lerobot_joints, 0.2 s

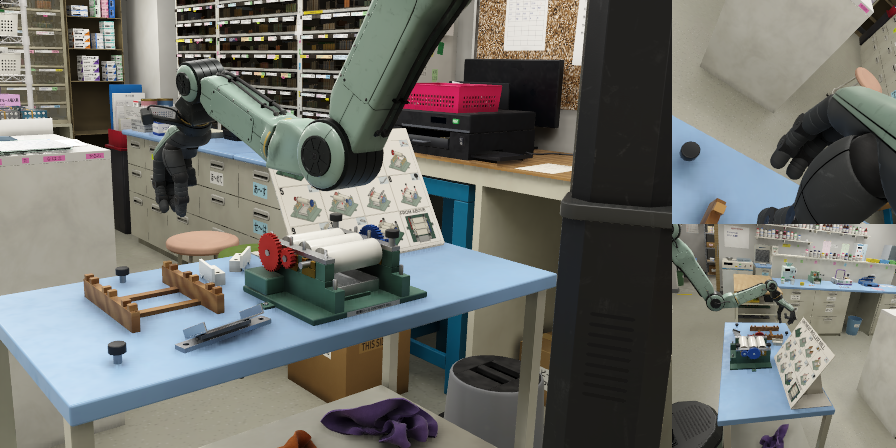R joints 20 24 88 -9 -79 13, 679 -232 150, -4 2 -100, 82 -57 -5, 40, tips 19 27 149, 30 85 150, 9 86 150, -13 48 80. Torso joints 784. Base. Camera -135 867 420, 39 -89 -22, -92 -40 2
{"j1.pos": 20.1, "j2.pos": 23.8, "j3.pos": 88.4, "j4.pos": -8.8, "j5.pos": -78.9, "j6.pos": 13.5, "grip.pos": 34, "thumb_x.pos": 18.8, "thumb_y.pos": 26.7, "thumb_z.pos": 149.0, "index_x.pos": 30.4, "index_y.pos": 85.3, "index_z.pos": 150.3, "middle_x.pos": 8.5, "middle_y.pos": 85.6, "middle_z.pos": 149.8, "ring_x.pos": -13.5, "ring_y.pos": 48.3, "ring_z.pos": 79.5, "t1.pos": 783.9, "forward.pos": 0.0, "left.pos": 0.0, "turn_left.pos": 0.0}

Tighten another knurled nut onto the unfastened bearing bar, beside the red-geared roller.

{"j1.pos": 16.9, "j2.pos": 27.2, "j3.pos": 78.7, "j4.pos": -6.3, "j5.pos": -70.3, "j6.pos": 10.0, "grip.pos": 35, "thumb_x.pos": 18.5, "thumb_y.pos": 26.8, "thumb_z.pos": 148.3, "index_x.pos": 30.4, "index_y.pos": 85.2, "index_z.pos": 150.3, "middle_x.pos": 8.8, "middle_y.pos": 85.0, "middle_z.pos": 149.8, "ring_x.pos": -13.5, "ring_y.pos": 48.3, "ring_z.pos": 79.6, "t1.pos": 783.9, "forward.pos": 0.0, "left.pos": 0.0, "turn_left.pos": 0.0}
